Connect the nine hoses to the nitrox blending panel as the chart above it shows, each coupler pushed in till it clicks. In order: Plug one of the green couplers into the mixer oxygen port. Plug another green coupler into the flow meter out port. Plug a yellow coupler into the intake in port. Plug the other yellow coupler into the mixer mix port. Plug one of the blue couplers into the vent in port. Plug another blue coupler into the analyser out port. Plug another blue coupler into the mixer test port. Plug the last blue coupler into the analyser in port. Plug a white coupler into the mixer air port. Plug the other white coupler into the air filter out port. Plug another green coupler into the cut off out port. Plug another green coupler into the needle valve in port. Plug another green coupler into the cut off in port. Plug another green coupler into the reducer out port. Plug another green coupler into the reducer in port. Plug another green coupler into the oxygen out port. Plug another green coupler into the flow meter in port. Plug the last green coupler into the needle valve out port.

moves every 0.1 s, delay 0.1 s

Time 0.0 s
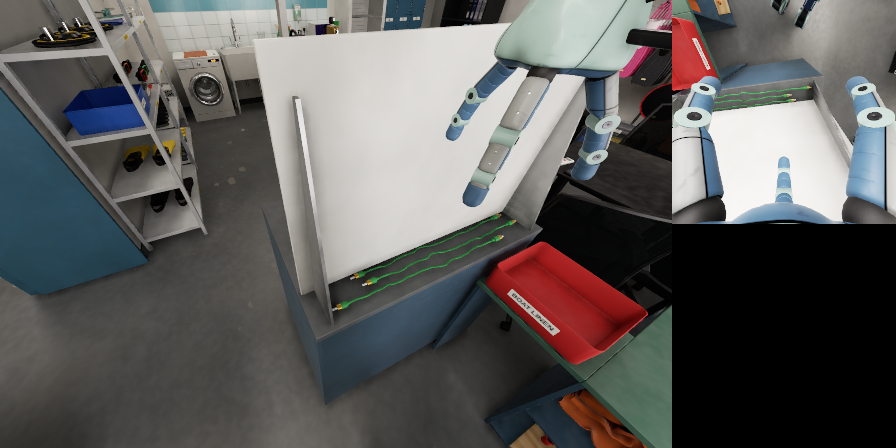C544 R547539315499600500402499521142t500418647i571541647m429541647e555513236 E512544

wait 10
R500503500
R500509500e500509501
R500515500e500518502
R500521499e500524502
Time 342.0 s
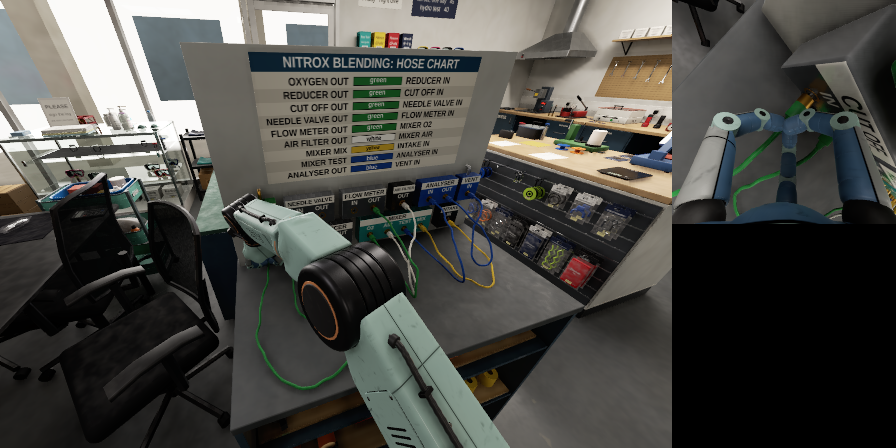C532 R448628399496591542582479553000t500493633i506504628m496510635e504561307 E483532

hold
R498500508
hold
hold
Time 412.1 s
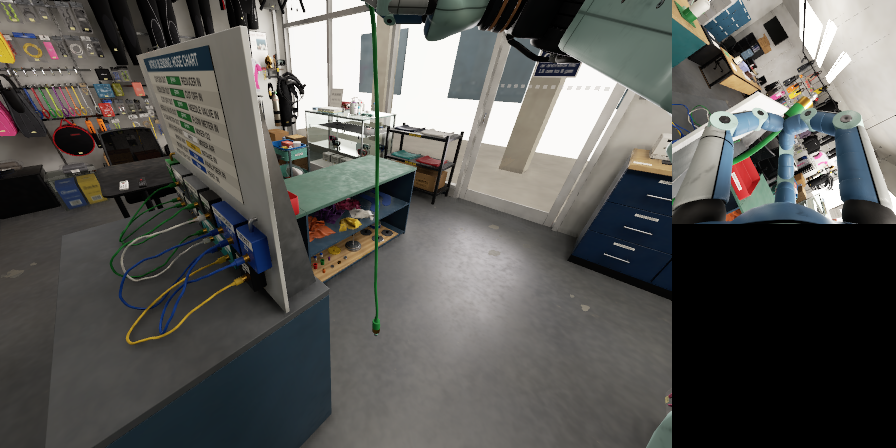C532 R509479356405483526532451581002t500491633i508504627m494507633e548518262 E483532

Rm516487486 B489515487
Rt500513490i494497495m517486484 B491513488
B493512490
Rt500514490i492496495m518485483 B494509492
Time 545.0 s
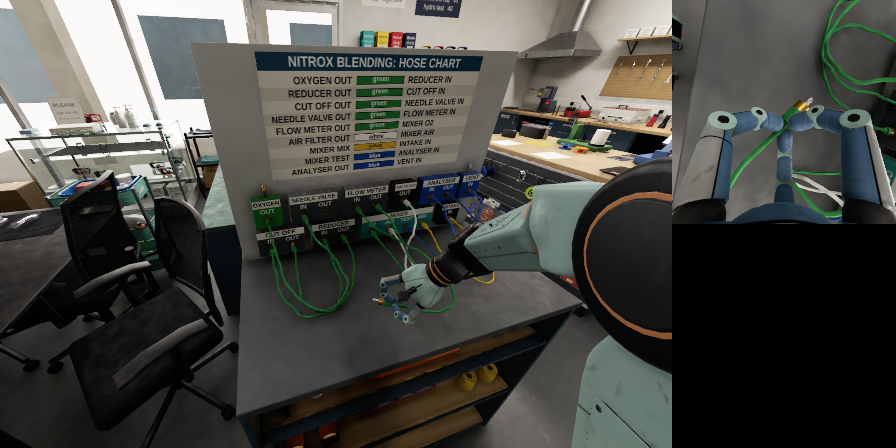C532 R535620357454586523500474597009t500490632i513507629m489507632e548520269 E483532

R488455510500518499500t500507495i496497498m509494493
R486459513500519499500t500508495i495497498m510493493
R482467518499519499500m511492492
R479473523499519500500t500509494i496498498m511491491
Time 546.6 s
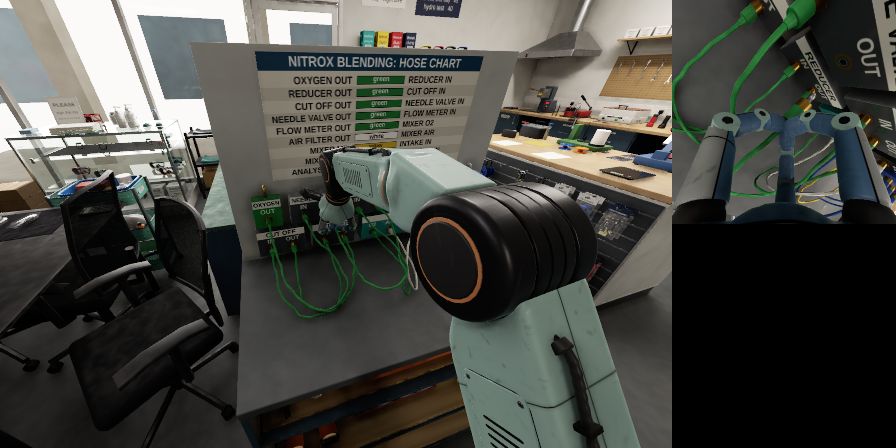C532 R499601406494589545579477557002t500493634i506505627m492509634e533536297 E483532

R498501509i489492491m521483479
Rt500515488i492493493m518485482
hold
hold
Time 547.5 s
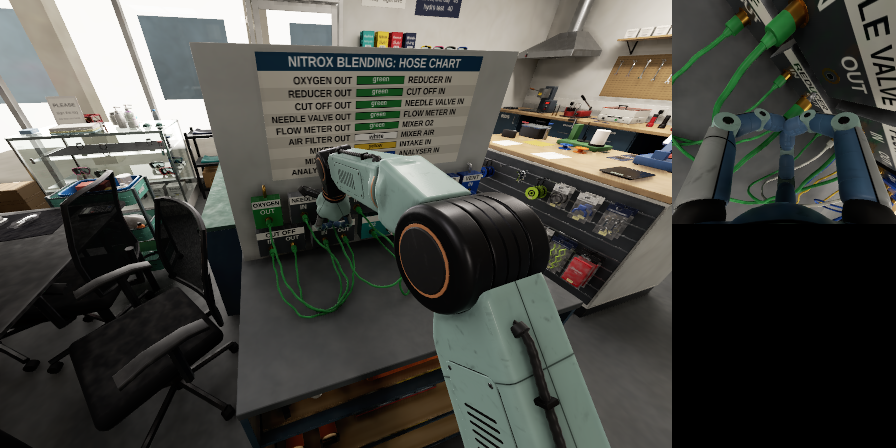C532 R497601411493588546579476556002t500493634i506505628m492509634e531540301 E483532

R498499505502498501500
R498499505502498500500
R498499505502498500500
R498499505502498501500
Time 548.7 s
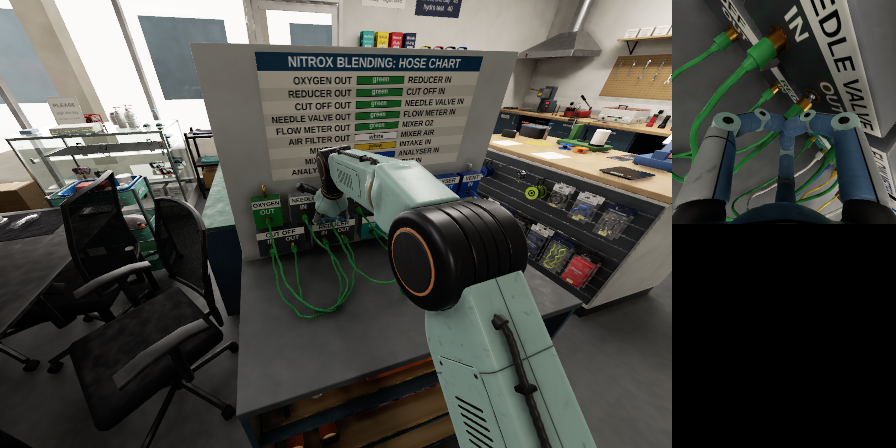C532 R494601418490586550576475559002t500493634i505505628m492509634e530544305 E483532

R498501507t500519485i488491489m522483477
R498501507t500520483i486490487m524482474
R498500508
R497501510
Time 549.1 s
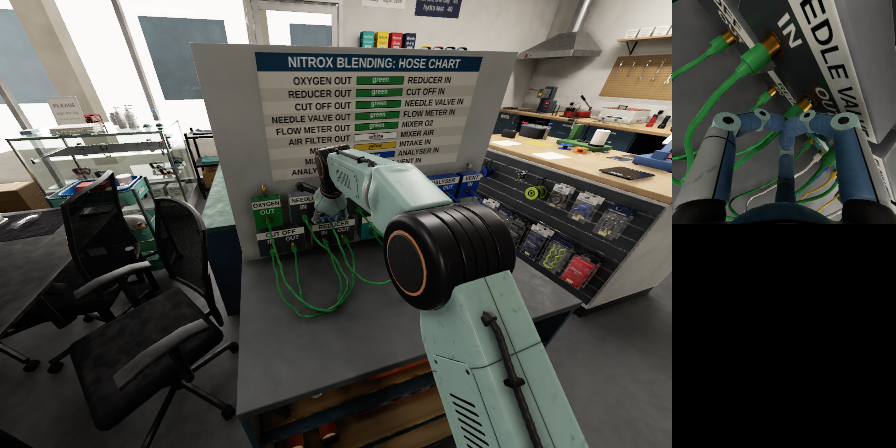C532 R494601420490586550576475559001t500493634i505505627m492509634e529546308 E483532

R497501511
R497501510
hold
hold
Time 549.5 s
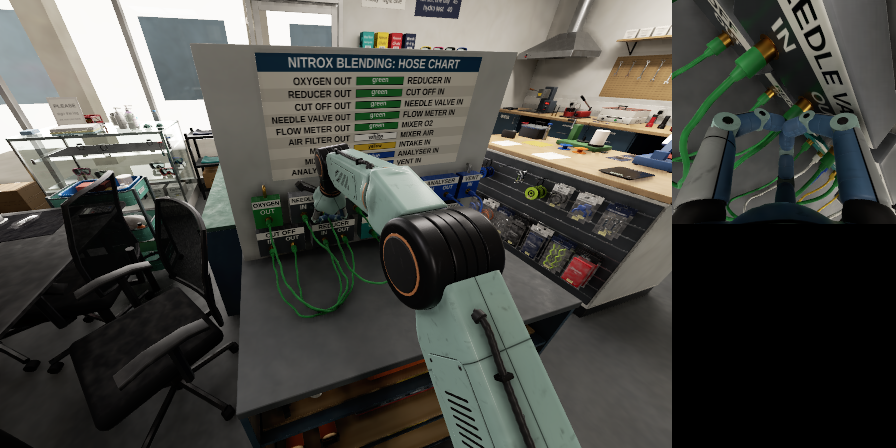C532 R493601422490586550576475559001t500493634i504505627m492509634e529548309 E483532

hold
R499500504
R500500500500500500500t500512488i494494493m517487482
R500500499t500496496i507502502m500496494
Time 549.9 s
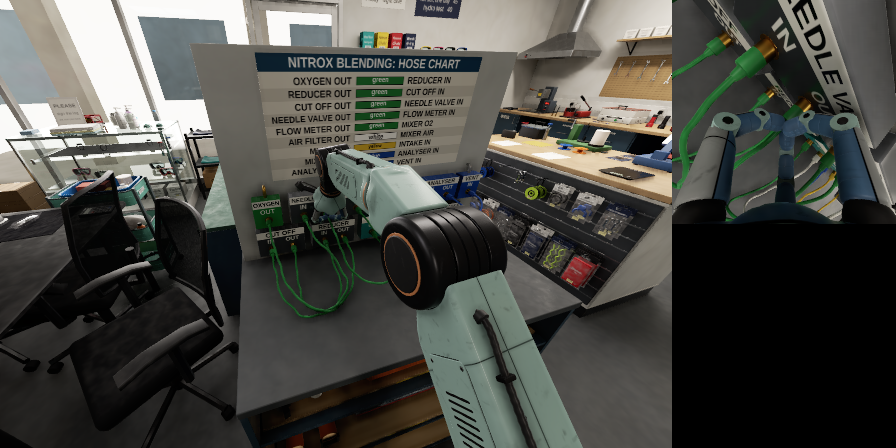C532 R494601421490586550576475559001t500493634i505505627m492509634e529546308 E483532

R500500498t500484499i516508505m488504498
R501499496t500482500i517509506m485505499
R501499495t500486501i516508505m486506501
R502499495t500495500i507504502m494503501
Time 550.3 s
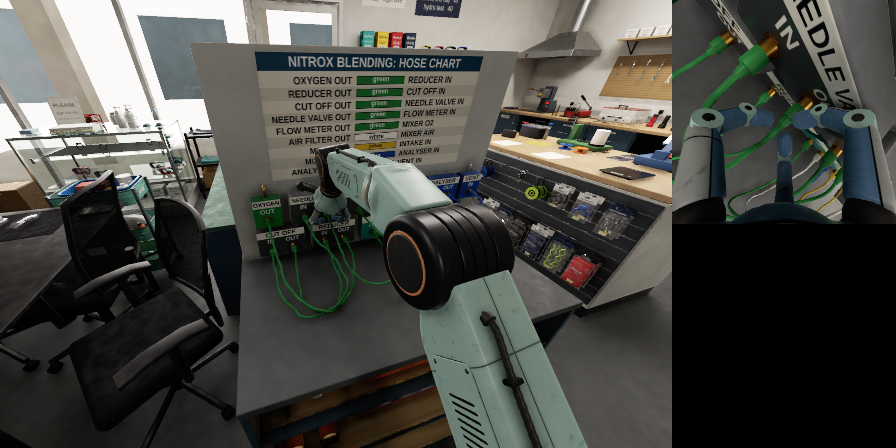C532 R494600419490586550576475559033t500475633i521512632m479512632e530545306 E483532

R502497494i502501501
R503492492i499500500
R503489490
R503484488
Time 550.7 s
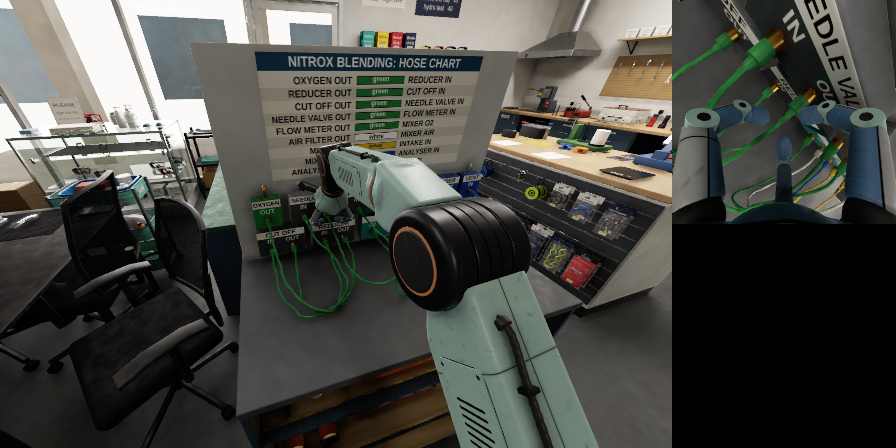C532 R495598416490586550576475559037t500474632i523513633m477513633e531543304 E483532

R504481486
R505478487
R506479487
R510475484
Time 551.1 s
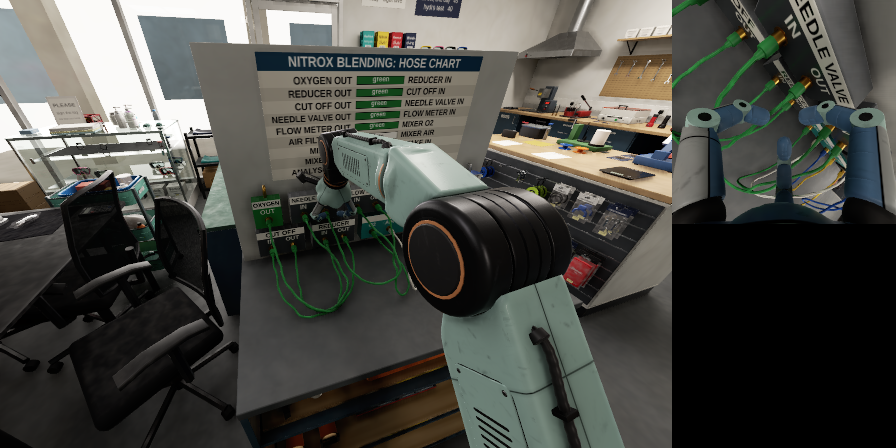C532 R497589410490586550576475559036t500474632i522513633m477513633e533536297 E483532

R516468480
R523465477
R528464476
R532467477
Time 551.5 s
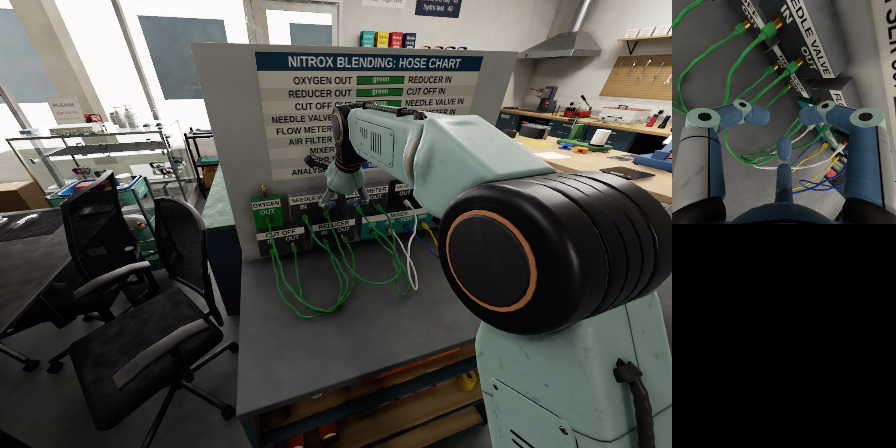C532 R505576402490586550576475559036t500474632i522513633m477513633e537530289 E483532

R534468477
R536470478
R538471479
R540472480
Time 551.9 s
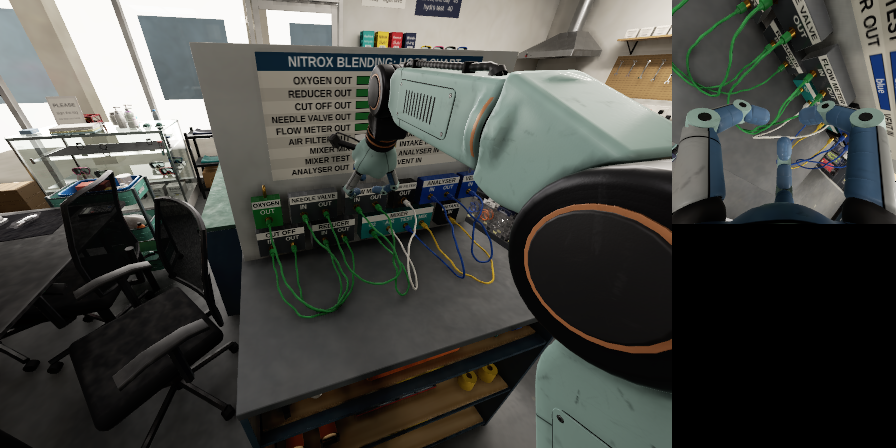C532 R520562392490586550576475559036t500474632i522513633m477513633e543524278 E483532

R539474480
R534479483
R529483486
R521488490
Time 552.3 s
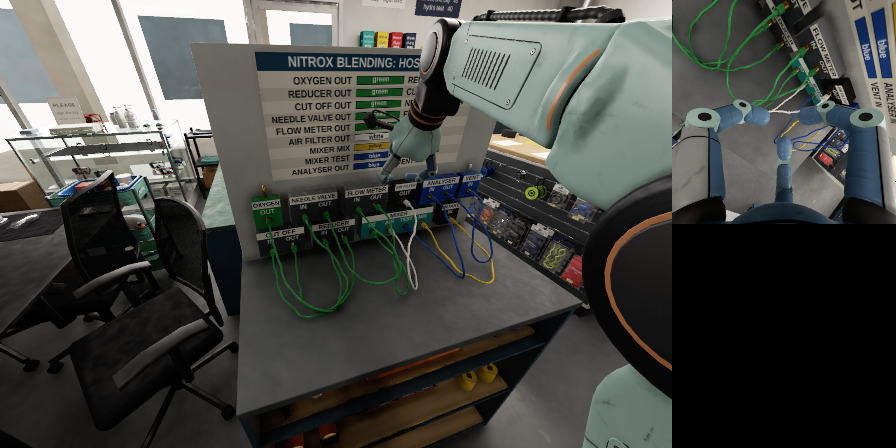C532 R537551384489586550576475559036t500474632i522513633m477513633e547520268 E483532

R514491494
R507496497
hold
hold
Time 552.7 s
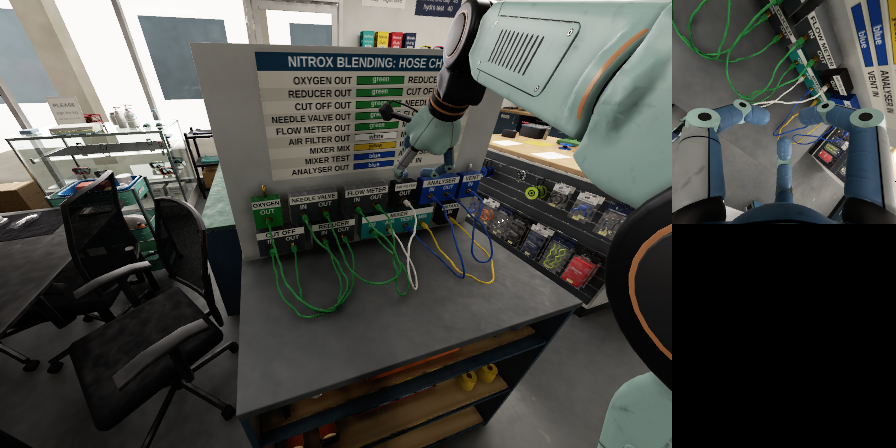C532 R541549382490586550576475559036t500474632i522513633m477513633e547519267 E483532

hold
hold
hold
hold
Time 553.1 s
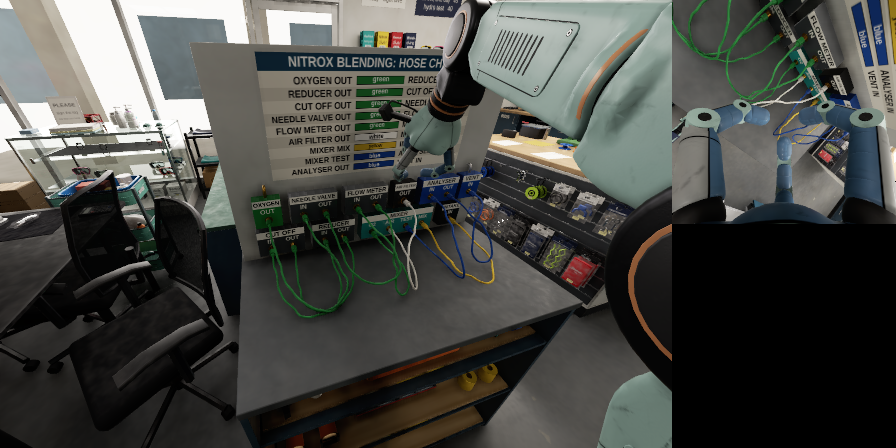C532 R541549382490586550576475559036t500474632i522513633m477513633e547519267 E483532

hold
hold
hold
hold
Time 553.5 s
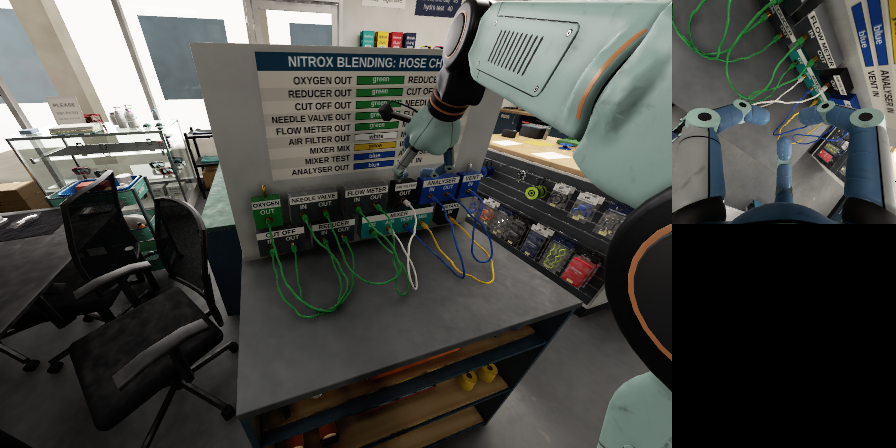C532 R541549382490586550576475559036t500474632i522513633m477513633e547519267 E483532

done
